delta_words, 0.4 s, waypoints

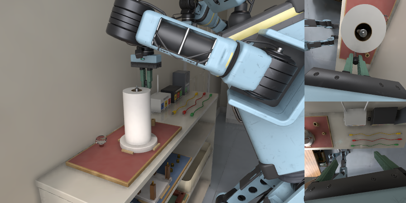R 179 81 1185, 0 100 0, 27 0 96, 110. L -25 208 867, 0 100 1, -88 0 47, 14. Base. Camera 446, 0 30 95, 100 1 0

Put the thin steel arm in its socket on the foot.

R right 0 L left 2 down 4 near 1 tipaway 0 close 14 B500500500
